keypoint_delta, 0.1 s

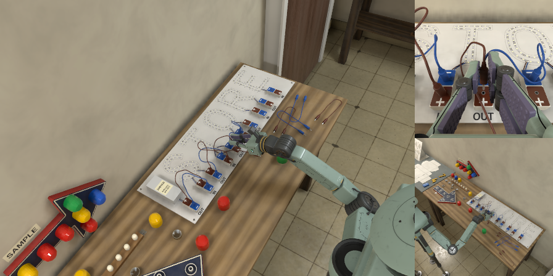R 10 1221 954, -75 43 50, 55 0 83, 11. Base. Camera 2102, -7 78 62, 100 8 0

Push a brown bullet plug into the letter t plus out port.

R500505500502500504498500496 B500500500
